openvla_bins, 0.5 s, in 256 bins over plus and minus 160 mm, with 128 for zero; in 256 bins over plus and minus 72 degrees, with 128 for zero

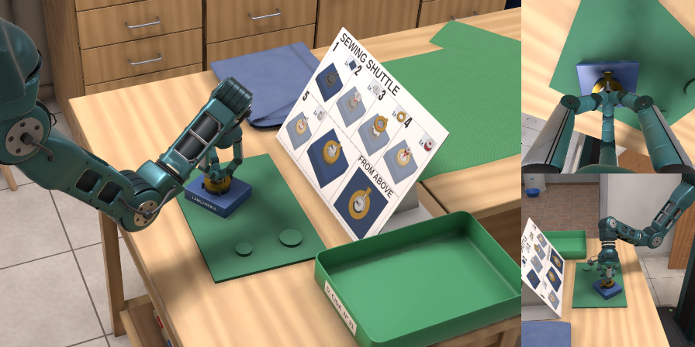R -89 -3 1802, -3 77 64, 39 60 -70, 0, tips 0 -8 150, 6 4 150, -6 4 150. Camera 1220, 3 -77 -63

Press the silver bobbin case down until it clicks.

128 130 129 128 128 128 27 128 137 122 118 122 119 138 122 119
